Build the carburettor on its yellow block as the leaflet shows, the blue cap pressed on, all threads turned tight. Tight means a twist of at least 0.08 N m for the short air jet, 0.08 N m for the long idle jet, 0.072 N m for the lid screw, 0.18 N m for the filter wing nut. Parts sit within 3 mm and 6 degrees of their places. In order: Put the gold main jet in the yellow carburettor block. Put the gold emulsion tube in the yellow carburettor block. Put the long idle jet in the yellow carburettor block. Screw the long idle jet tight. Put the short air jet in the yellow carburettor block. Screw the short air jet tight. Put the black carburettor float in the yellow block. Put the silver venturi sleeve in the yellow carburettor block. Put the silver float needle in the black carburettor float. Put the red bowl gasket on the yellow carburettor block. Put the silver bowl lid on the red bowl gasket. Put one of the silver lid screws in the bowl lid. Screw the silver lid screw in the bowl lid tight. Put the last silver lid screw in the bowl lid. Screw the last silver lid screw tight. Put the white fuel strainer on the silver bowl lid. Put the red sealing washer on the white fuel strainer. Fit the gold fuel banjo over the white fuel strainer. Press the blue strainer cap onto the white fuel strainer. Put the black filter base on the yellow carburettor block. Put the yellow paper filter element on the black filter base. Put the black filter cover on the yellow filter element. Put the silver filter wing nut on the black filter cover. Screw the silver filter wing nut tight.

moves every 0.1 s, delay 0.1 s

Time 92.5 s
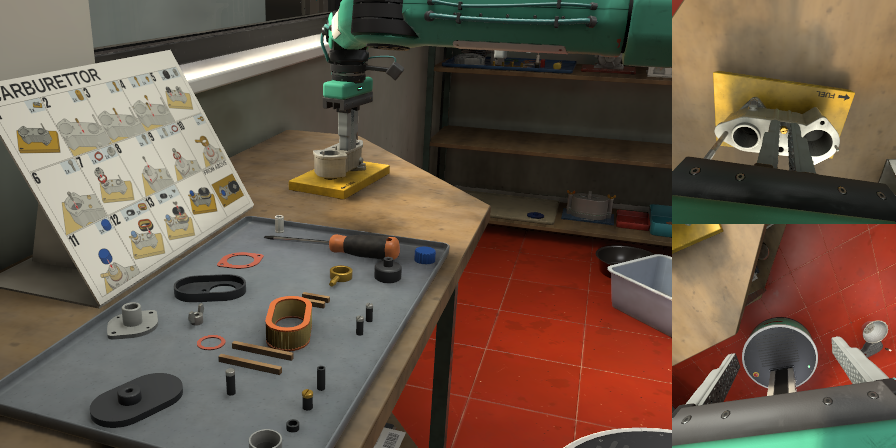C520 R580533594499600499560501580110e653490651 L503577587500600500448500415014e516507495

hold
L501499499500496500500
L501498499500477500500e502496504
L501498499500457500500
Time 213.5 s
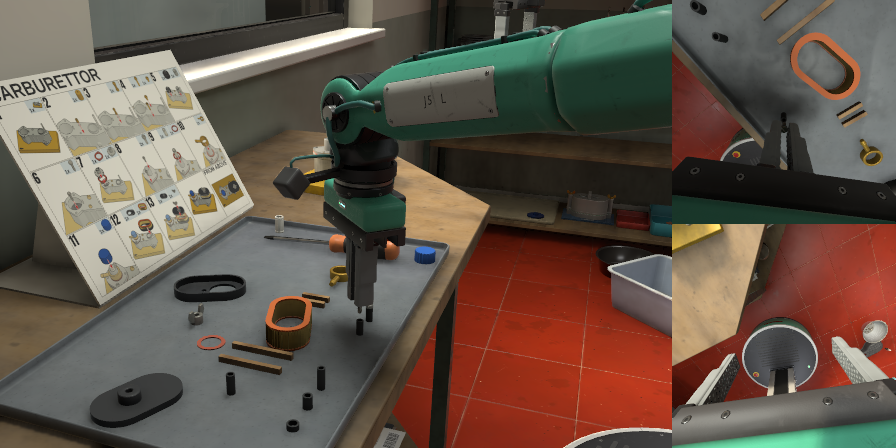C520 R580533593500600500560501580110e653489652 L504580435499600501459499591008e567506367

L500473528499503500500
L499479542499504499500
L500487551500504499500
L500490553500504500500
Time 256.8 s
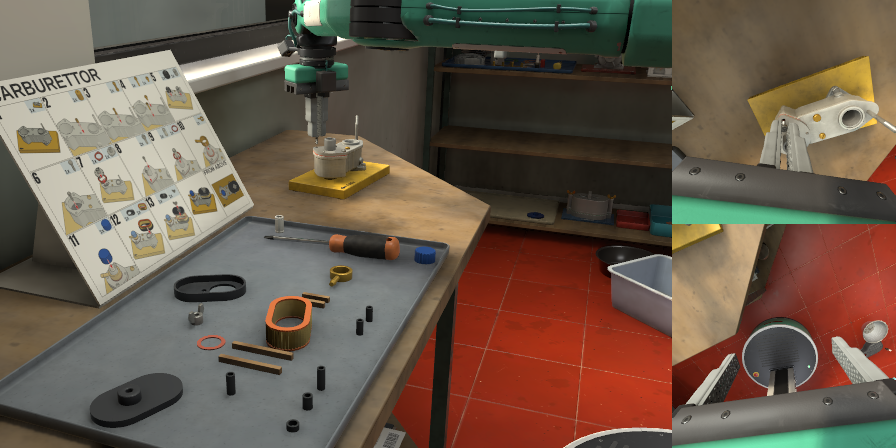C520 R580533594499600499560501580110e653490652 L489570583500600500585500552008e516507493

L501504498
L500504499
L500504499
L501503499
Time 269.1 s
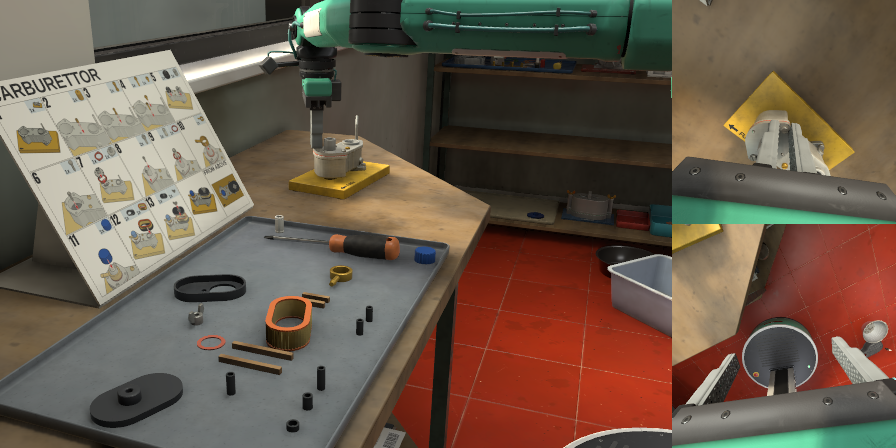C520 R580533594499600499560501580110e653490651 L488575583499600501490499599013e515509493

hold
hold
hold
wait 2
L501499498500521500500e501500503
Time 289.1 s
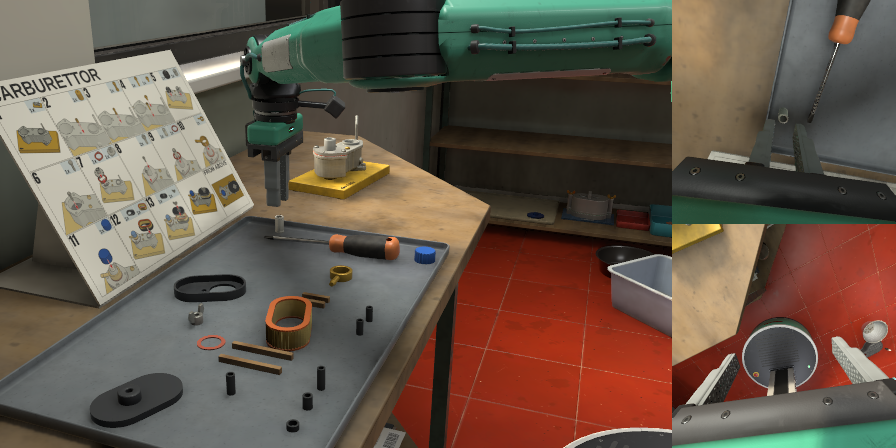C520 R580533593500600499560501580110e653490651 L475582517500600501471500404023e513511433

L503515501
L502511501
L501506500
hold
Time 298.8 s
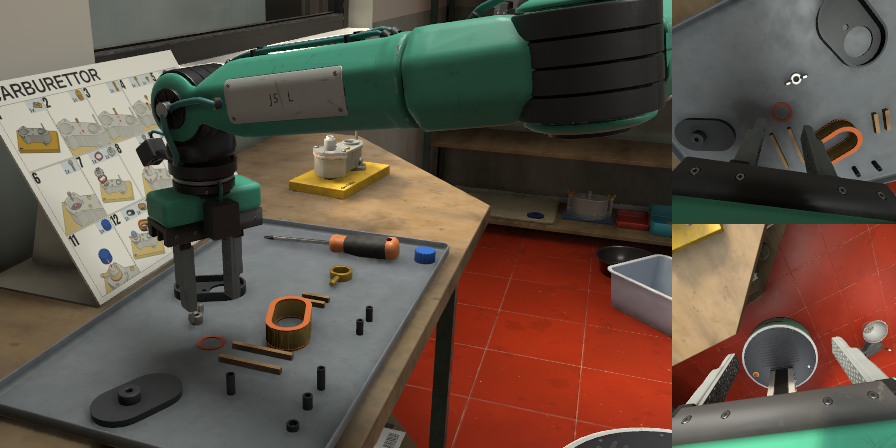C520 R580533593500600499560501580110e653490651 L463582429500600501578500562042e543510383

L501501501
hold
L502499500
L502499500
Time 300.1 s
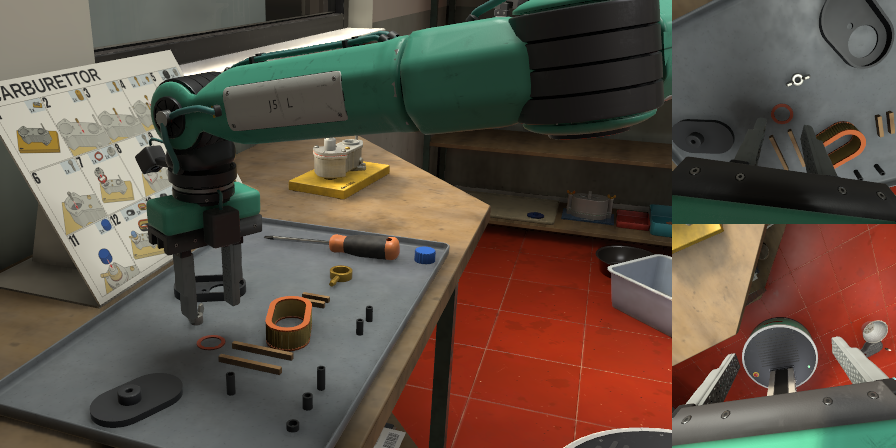C520 R580533593500600499560501580110e653490651 L463583429500600501578500563042e543510383

L500513500
L499516500
L499515500500499501500
L501512500
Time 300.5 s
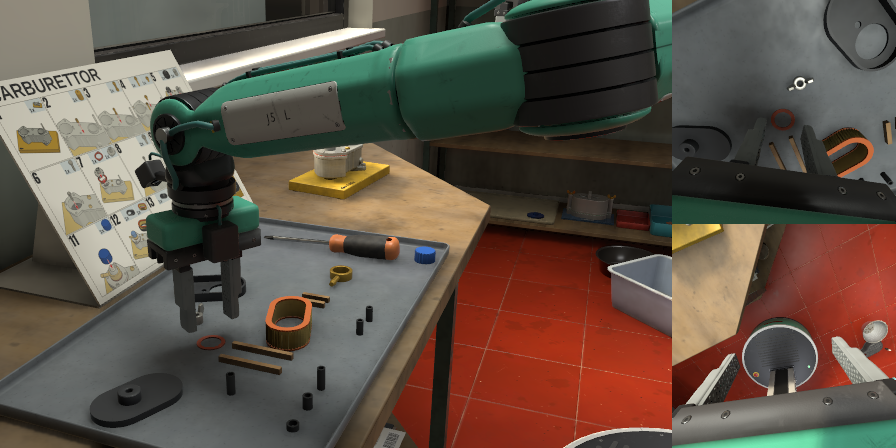C520 R580533593500600499560501580110e653490651 L462589429500600501578500563042e542510384

L501509500
L501505500
L501503500
L501502501
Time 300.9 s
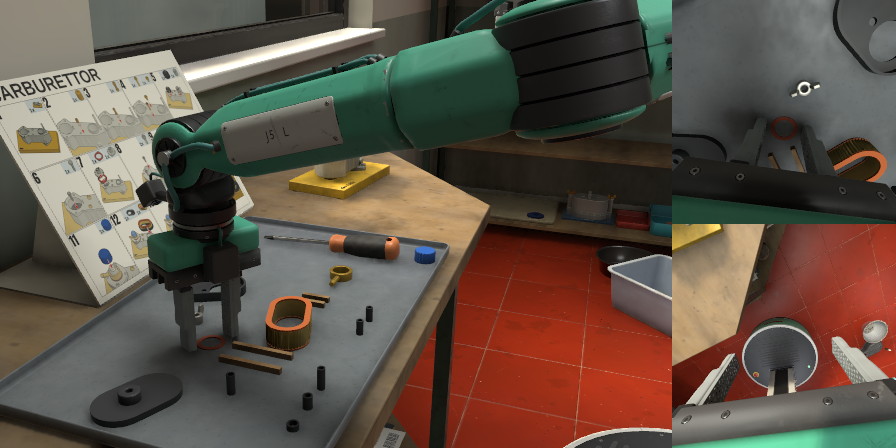C520 R580533593500600499560501580110e653490651 L462593429499600501578500563042e541511385

hold
hold
L501501500500500500487
hold
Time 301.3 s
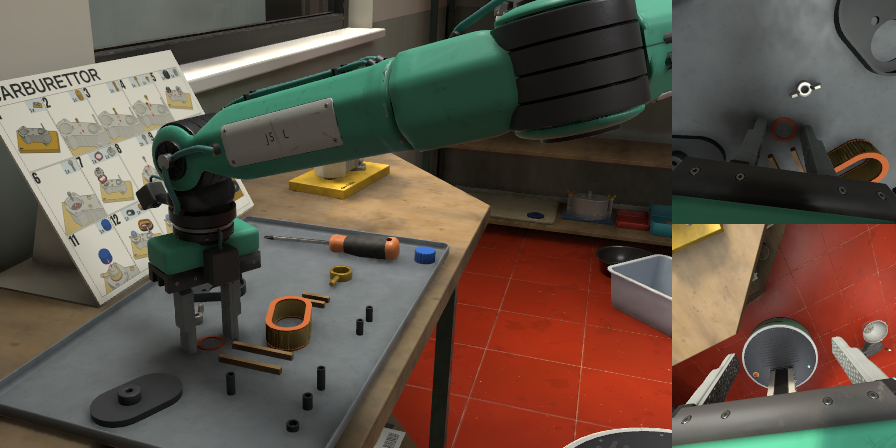C520 R580533593500600499560501580110e653490651 L462594429499600501578500563032e541511385

hold
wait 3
L501495501
L502489501
L501479500
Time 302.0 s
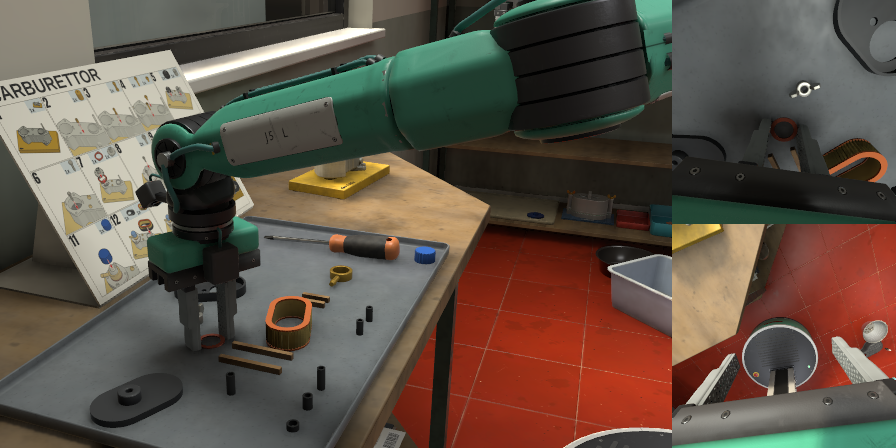C520 R580533593500600499560501580110e653490651 L462593430499600501578500563031e541511385

L502472502
L505469513500501500500
L507469527500502500500
L509476540500503500500
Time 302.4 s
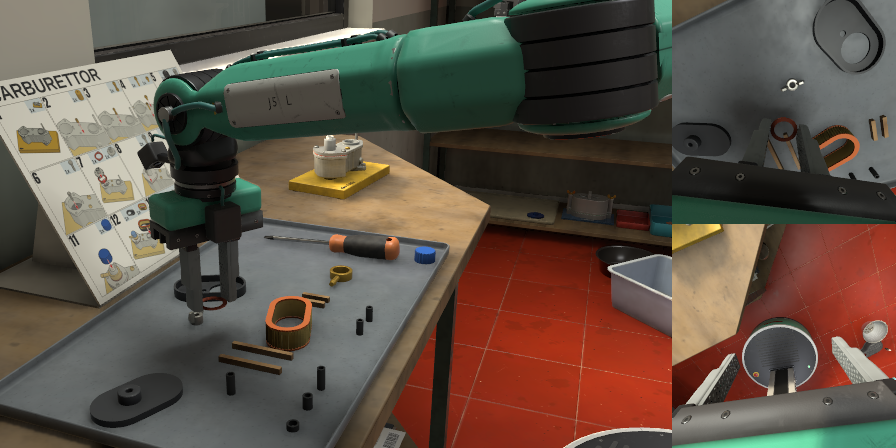C520 R580533593500600500560501580110e653490651 L463581433499600501578500562031e542510384

Re499502500 L511483549500503500500e484495515
L512486553500502500500
L512486553500502500500
L513489552500503500500
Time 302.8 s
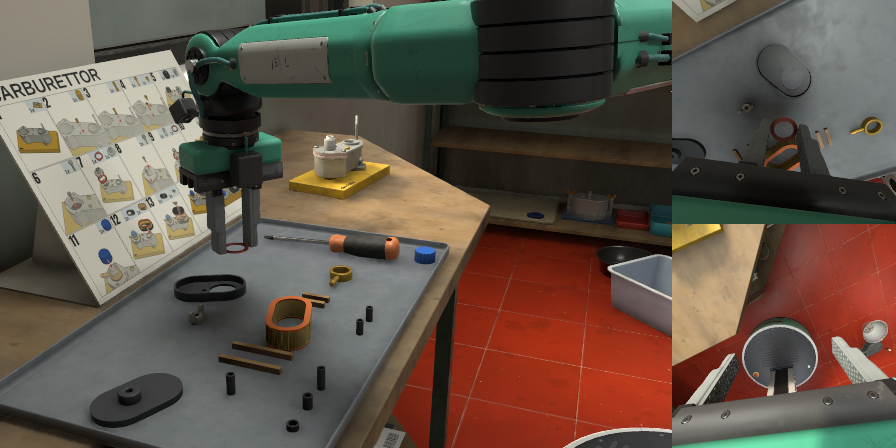C520 R580533594500600499560501580110e653491651 L468573458499600500581501559031e535508391

L513488553
L513488553500502499500
L512488553500503499500e478493532
L513488553500503500500
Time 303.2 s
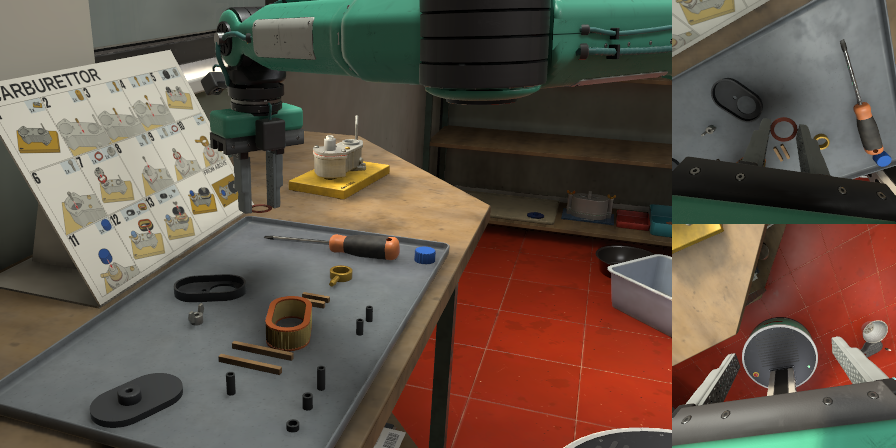C520 R580533593500600500560501580110e653491651 L474568481500600500583500556031e526506403

L513487553
L513488552501502500500
L512488553501503500500e482493539
L512488553500503500500e483493542
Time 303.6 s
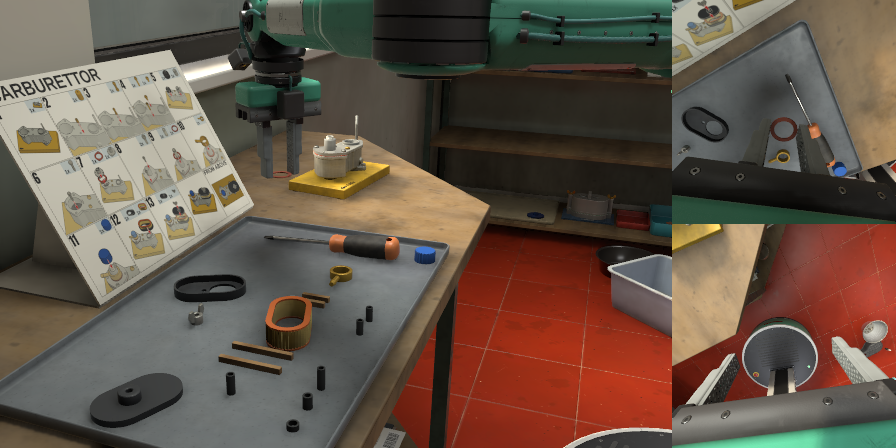C520 R580533593500600500560501580110e653490651 L479563504500600501585500553031e517503419

L512488554500502500500e484494546
L513490553500502500500e487494545
L513490553501503500500e489493547
L513492553501503500500
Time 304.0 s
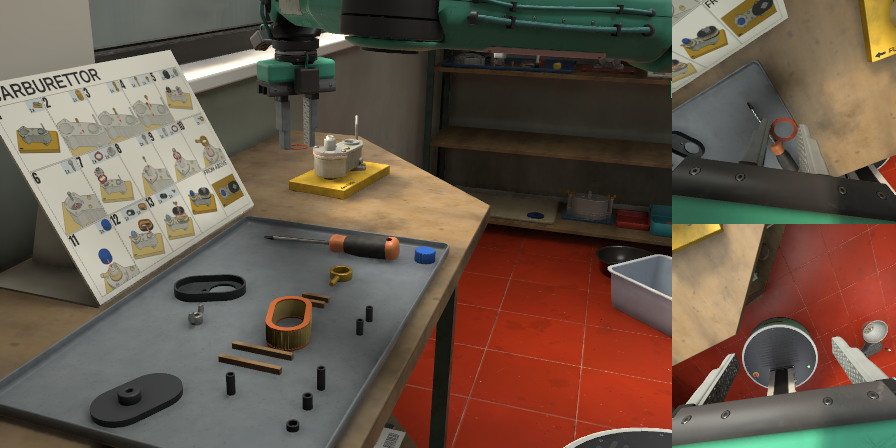C520 R580533594500600500560501580110e653490651 L484559528500600501587500549031e512500438

L513494553500502501500
L513496553500502501500
L512497553501503500500
L512498553501503500500e502498552
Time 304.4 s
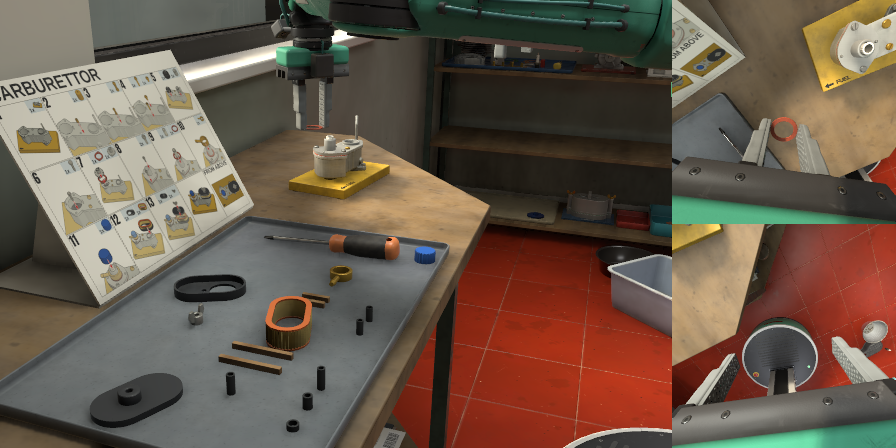C520 R580533594500600499560501580110e653490651 L489558552500600501589500546031e510500460

L513499553
L513502553500502501500
L511508548500503501500
L508515533
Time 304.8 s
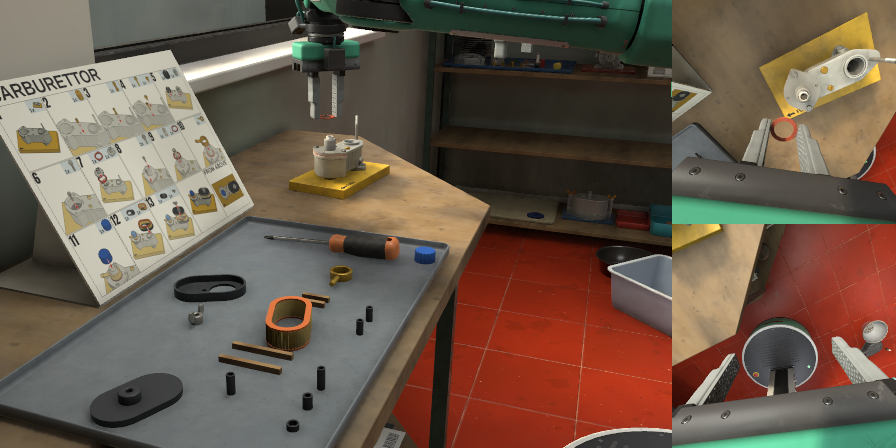C520 R580533594500600499560501580110e653490651 L494558573500600500590500543031e512500478

L504520516501501500500
L502515504
L500508500
L500502499e501499502
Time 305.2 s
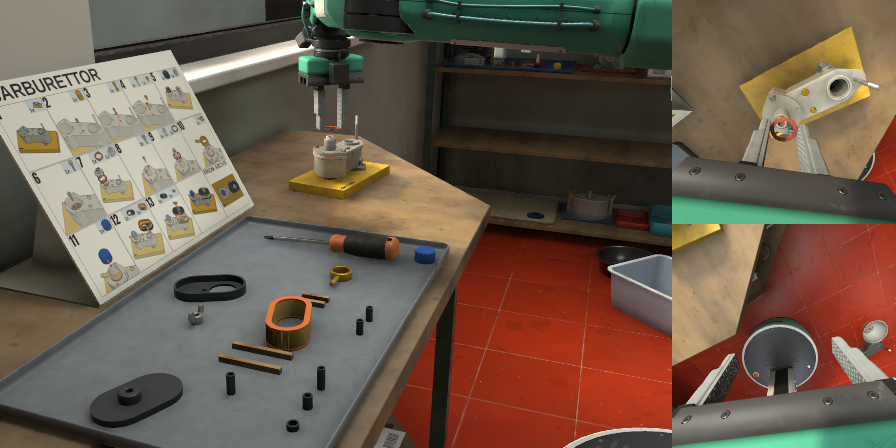C520 R580533594500600499560501580110e653490651 L495566580500600501591500542031e514504487

L501501499
L501500499
hold
hold
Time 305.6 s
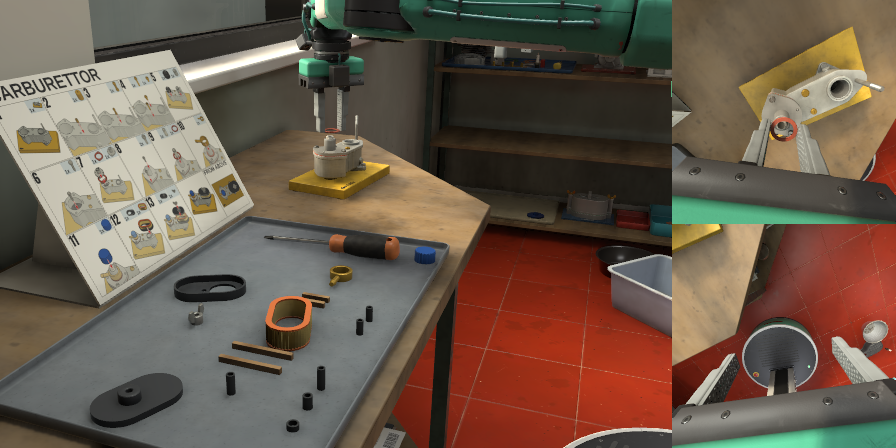C520 R580533594499600499560501580110e653490651 L495567580500600501591500542031e514504487

hold
hold
L500499499
L500500498
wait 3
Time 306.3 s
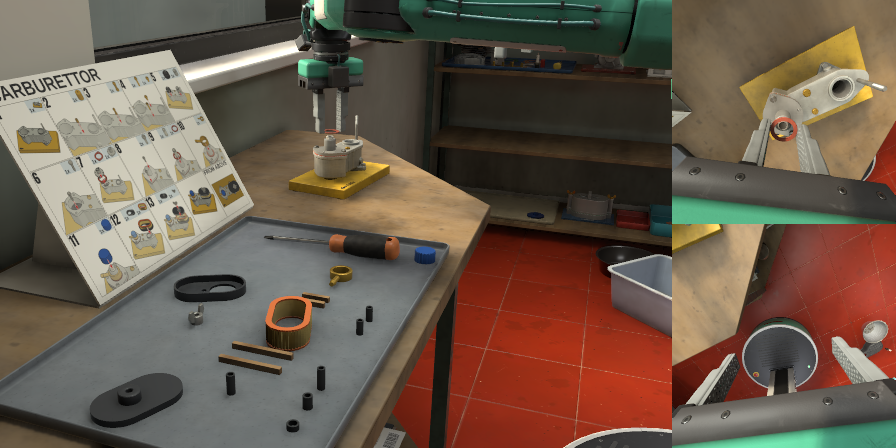C520 R580533594499600499560501580110e653490651 L495567579500600501591500542031e514504487

L500500499
L500502499
L500504499500500501500
L501504499
L501504499
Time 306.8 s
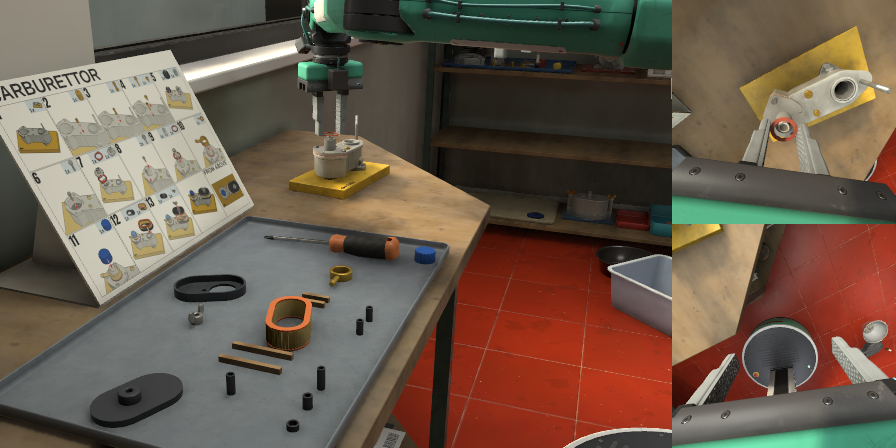C520 R580533594499600499560501580110e653490651 L495568579499600501591500542031e514505487

L501505499
L501505499
L501504499
L501504499
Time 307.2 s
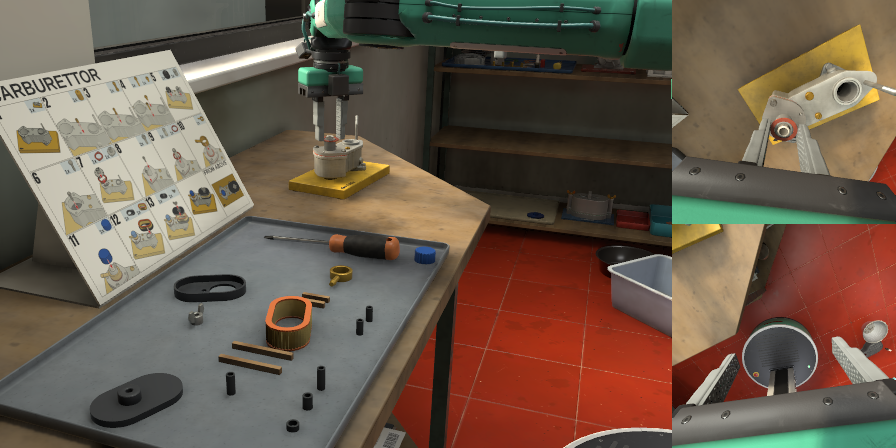C520 R580533594499600499560501580110e653490651 L495571579499600501591500542031e514506487

L501505499
L501499499
hold
hold
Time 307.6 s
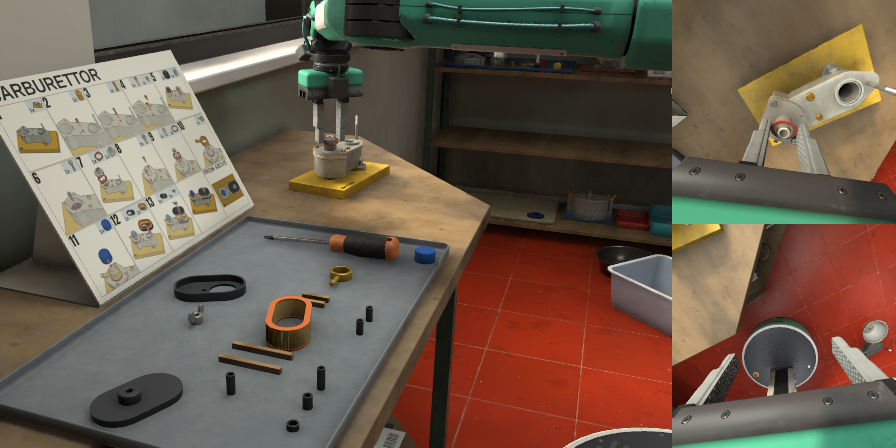C520 R580533594499600499560501580110e653490651 L495571579499600501591500542031e514506487

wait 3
L501497499
L501496499
hold
L501498499
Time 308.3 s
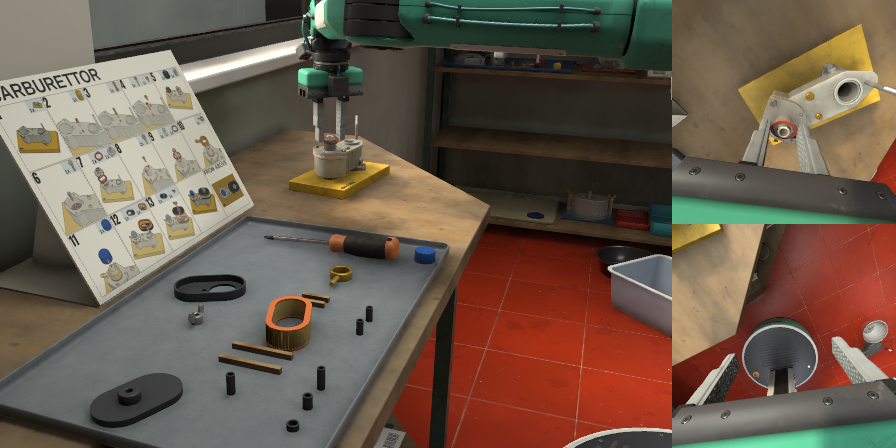C520 R580533594499600499560501580110e653490651 L495571579499600501591500542031e514506487

hold
hold
hold
L500499500499500499500
L500499500497500498500
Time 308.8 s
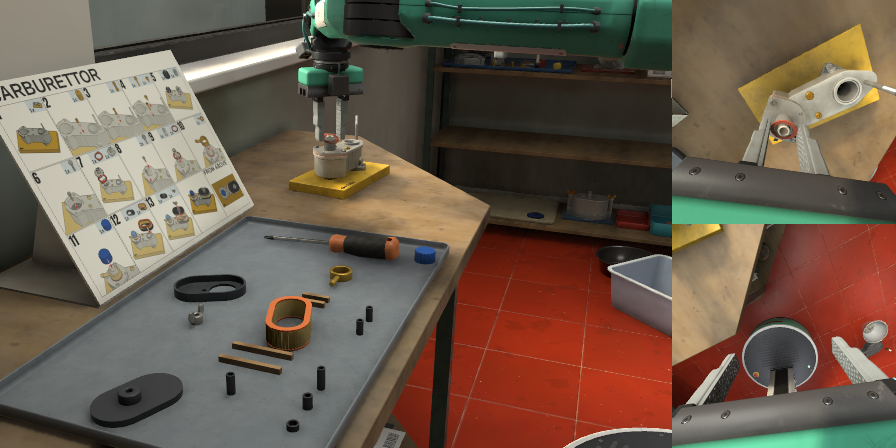C520 R580533594499600499560501580110e653490651 L495570579499600501591500542031e514506487

L501499500496500498500
L501499500496500499500
L500500500497500499500
L500502500
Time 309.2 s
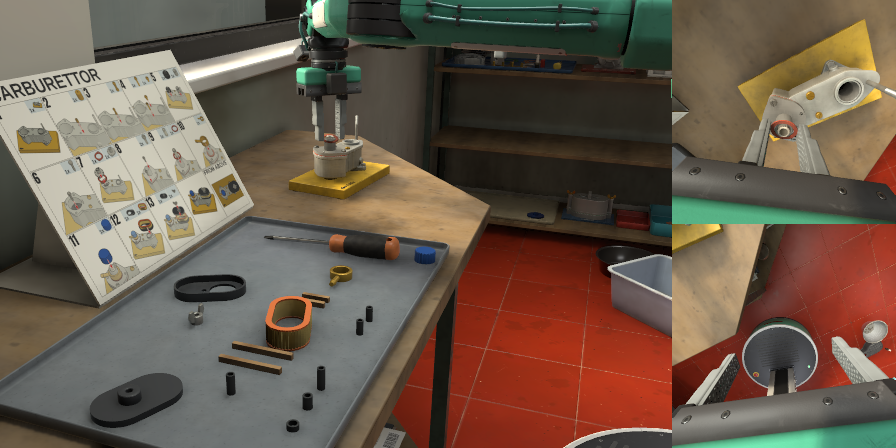C520 R580533594499600499560501580110e653490651 L495571579503600494591500542031e515506492

L501503500
L501504499
L500504499
L500504499
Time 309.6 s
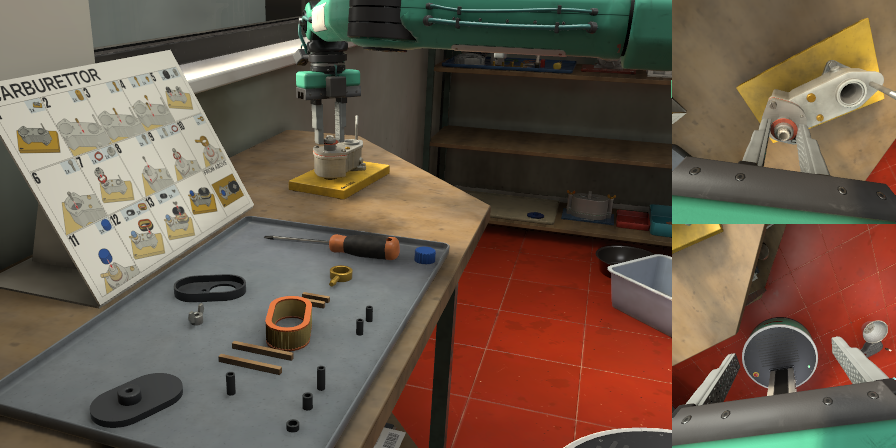C520 R580533594499600499560501580110e653490651 L495573579503600494591500542031e515508492

L501504499
L501504499
L501503499500500500506
hold
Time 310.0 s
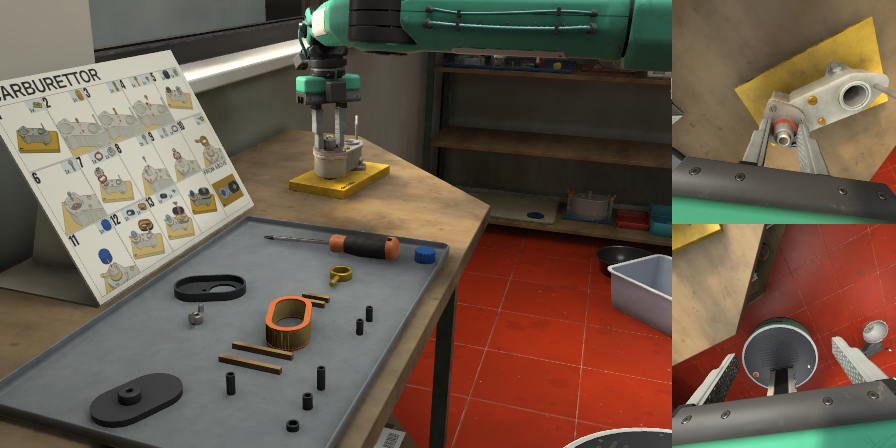C520 R580533594499600499560501580110e653490651 L495574579503600494591500542031e515508492

hold
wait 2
L500499500
hold
hold
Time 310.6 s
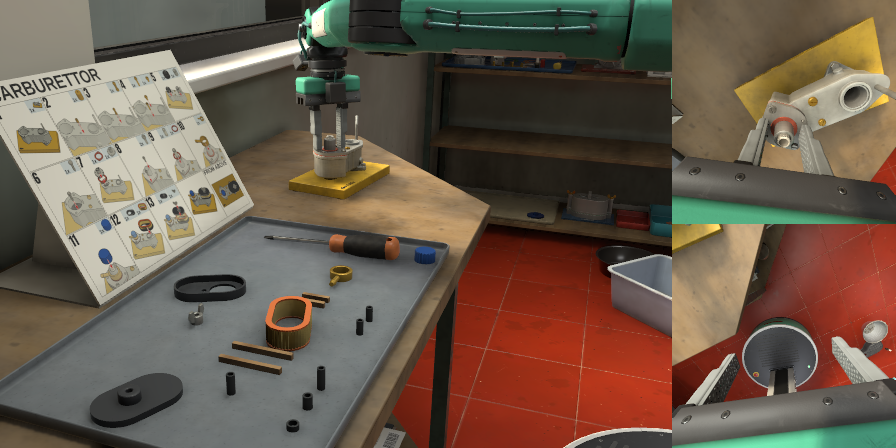C520 R580533594499600499560501580110e653490651 L495575580503600494591500542037e515509492

hold
L501484499
L501469496
L502467484500501500500e496481485
L502475469501503500500
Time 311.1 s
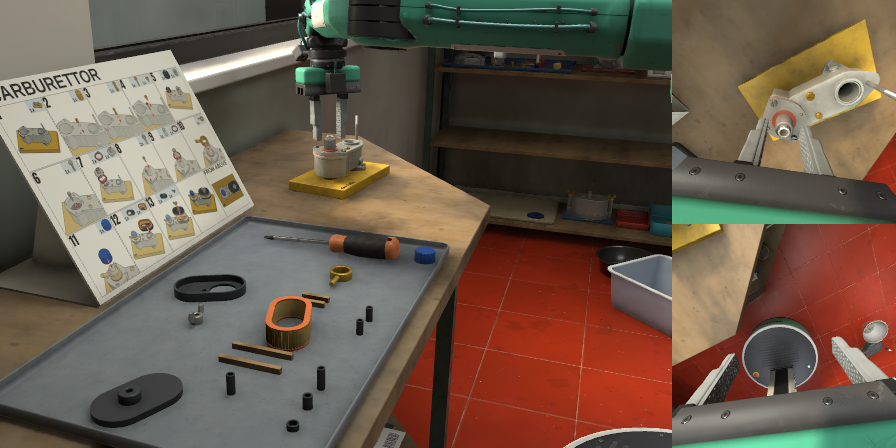C520 R580533594499600499560501580110e653490651 L495567578503600494591500542037e514503489

L501485455501504501500
L502494447501504500504
L503498444500504500500
L503500444500504500500
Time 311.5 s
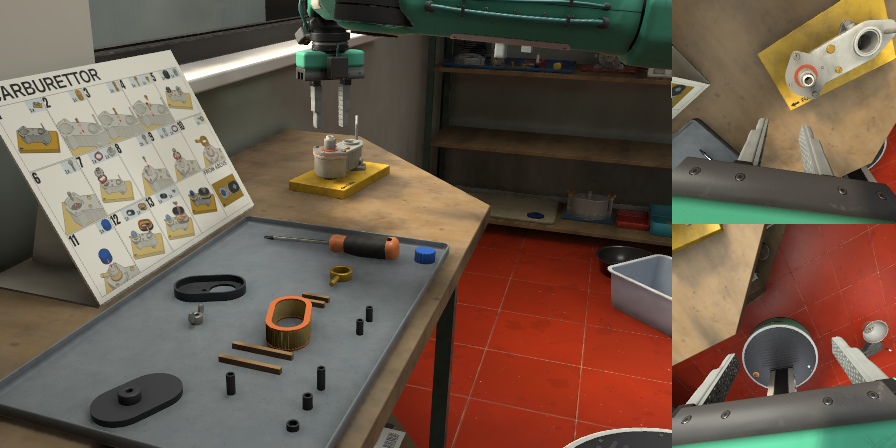C520 R580533594499600499560501580110e653490651 L495561559501600496593500537041e510501466

L504501444500504500500e500499445
L504503443500504500500e503499446
L503505444501504500500
L503507445501504499500
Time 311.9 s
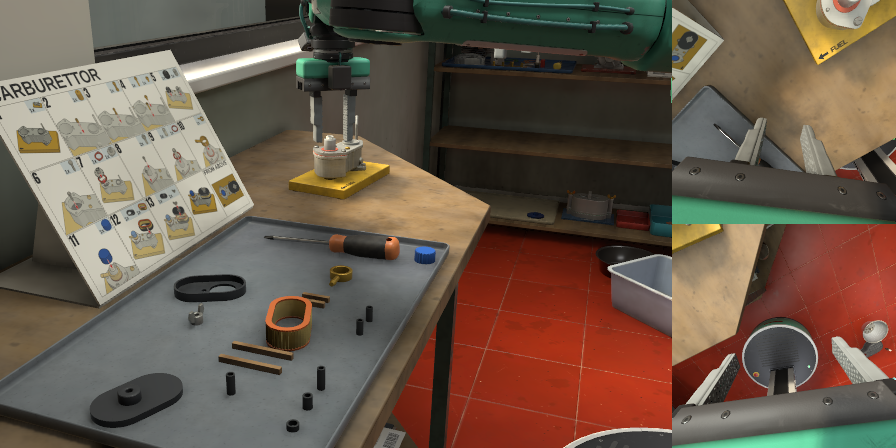C520 R580533594499600499560501580110e653490651 L497562534500600497595501531041e511501440

L503509445500503499500
L503510446500504500500
L504512446500504500500
L504512446501504500500
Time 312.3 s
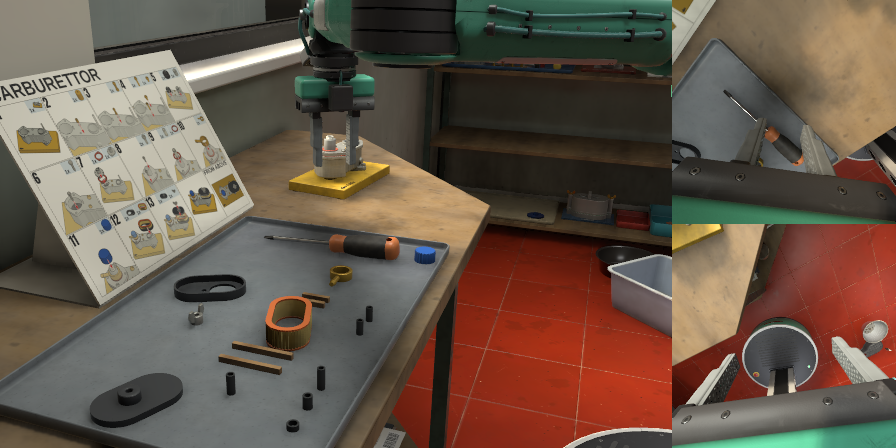C520 R580533594500600499560501580110e653491651 L497566513500600498597500526041e516504423

L503512447501504500500e524505454
L504512448500504500500e526504456
L504515449500503500500e527505461
L504518453500503500500
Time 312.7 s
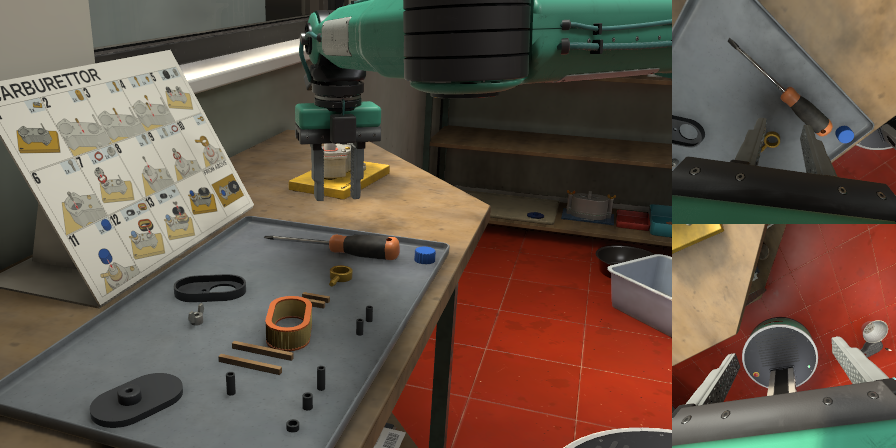C520 R580533593500600499560501580110e653491651 L498573487500600500598500519041e530508397

L503520466500503500500
L502519481500502500500
L501514492
L501507498
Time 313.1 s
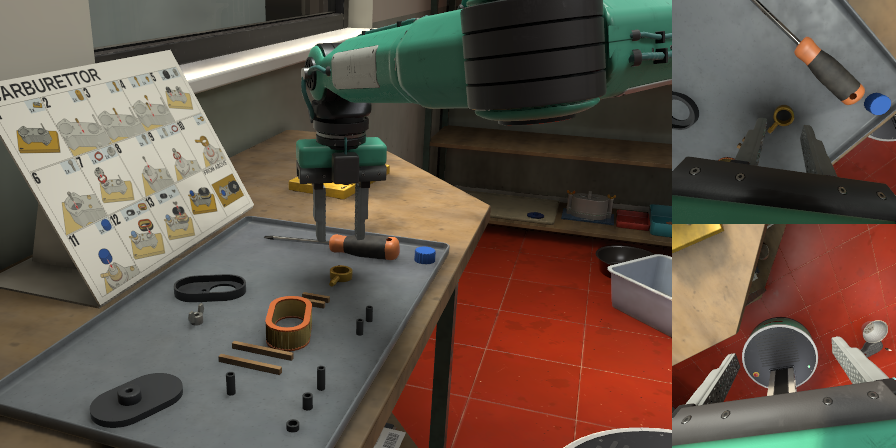C520 R580533593500600499560501580110e653491651 L499582474500600500599500516041e536509390

L501502500
hold
hold
hold
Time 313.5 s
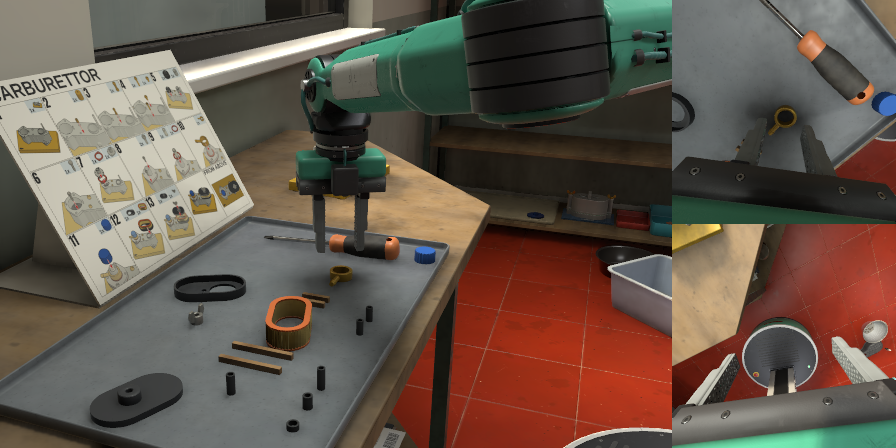C520 R580533593500600499560501580110e653490651 L499583474500600500599500516041e536509390

hold
hold
L502499502
hold
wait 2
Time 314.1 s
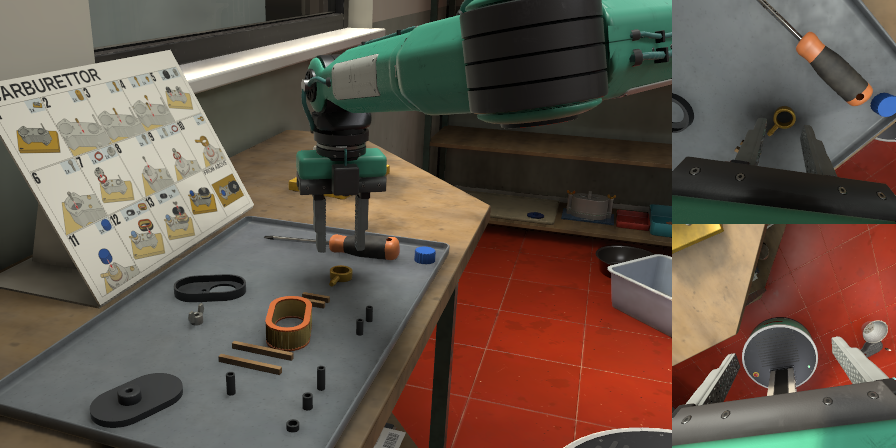C520 R580533593500600499560501580110e653490651 L499583474500600500599500516041e536509390

L502509500501504501500
L502520500501507501500
L501520499
L501515500
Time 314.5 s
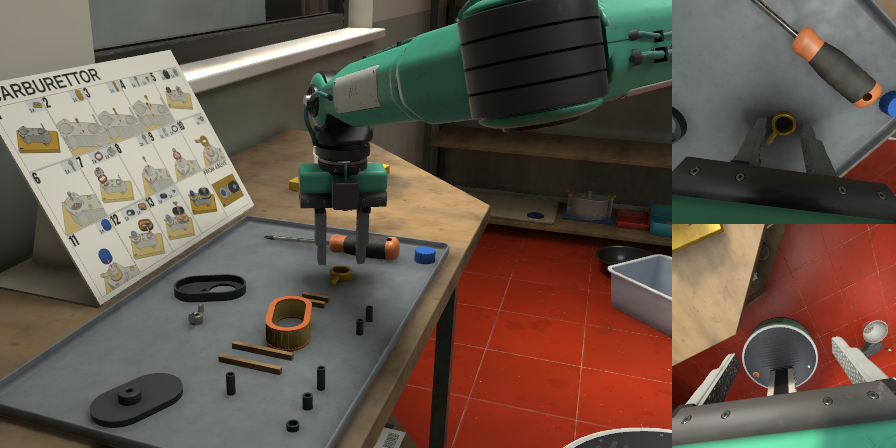C520 R580533593500600499560501580110e653490651 L499590474499600501600501510041e535511391

L502508500
hold
L501499500
L501499501500501500460
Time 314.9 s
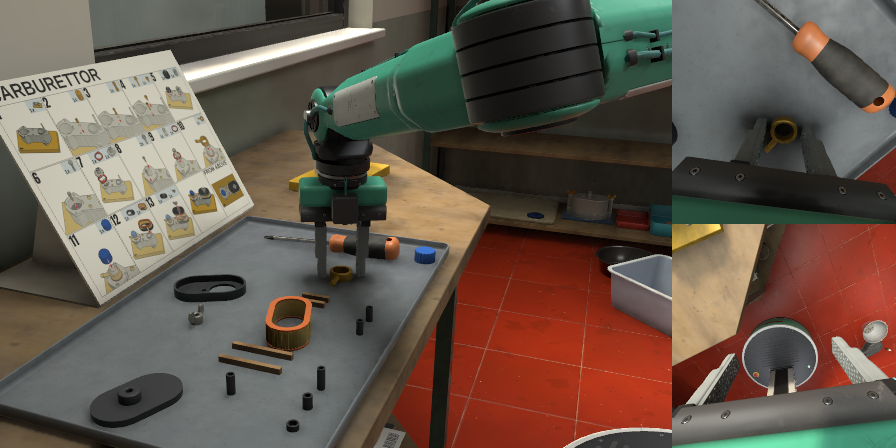C520 R580533593500600499560501580110e653490651 L499592474499600501600501510041e535511391

hold
hold
L501498500
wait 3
L501494500
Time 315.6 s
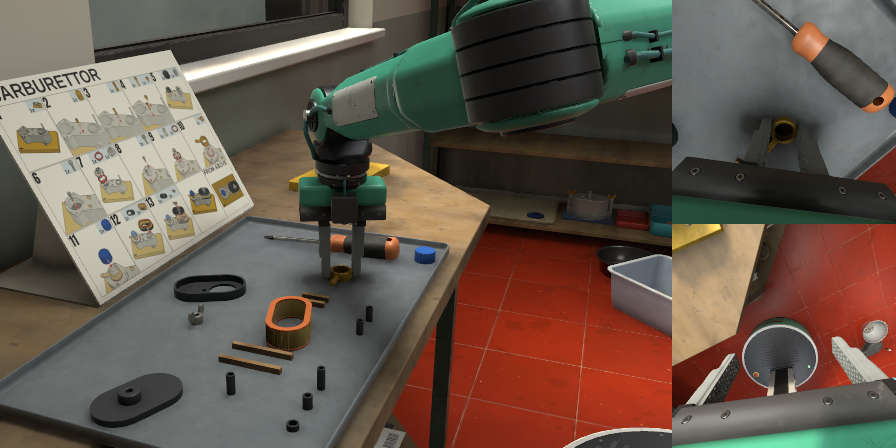C520 R580533593500600499560501580110e653490651 L499592474499600501600501509030e535511391

L501487500
L501479500
L501473502
L501469511
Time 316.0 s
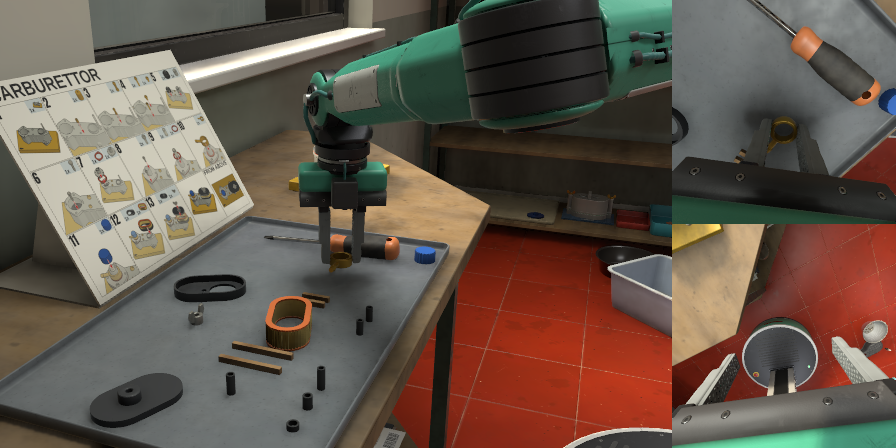C520 R580533593500600499560501580110e653490651 L499584474499600501600501509030e536510390

L500469523500501500500
Re499502500 L499473535500502500500e478492527
L498477544500502500500
L499479547500502500500
